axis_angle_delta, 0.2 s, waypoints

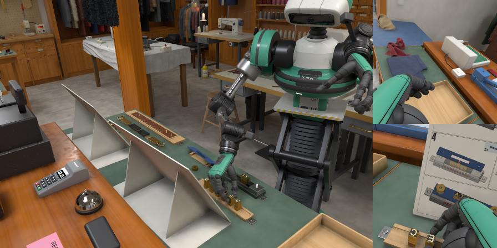R 619 -104 878, 19 44 -88, 92 -40 0, 8, tips 15 30 125, 15 63 126, 6 43 74, -10 40 66, -21 39 59. L 528 148 1226, 62 -47 -63, -58 -81 4, 96, tips 15 12 123, 21 -106 124, 4 -106 125, -13 -107 122, -28 -104 102. Camera 1339 213 1499, -76 -50 -42, -53 85 -5

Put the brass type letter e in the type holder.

right position: 0.1 0.1 0.1; gripper: 0.1; thumb: 0.0 0.5 0.0; index: 0.1 -0.7 0.0; middle: 0.0 0.0 0.0; ring: 0.0 0.0 -0.1; little: 0.0 0.0 0.0
left position: 0.0 0.0 0.0
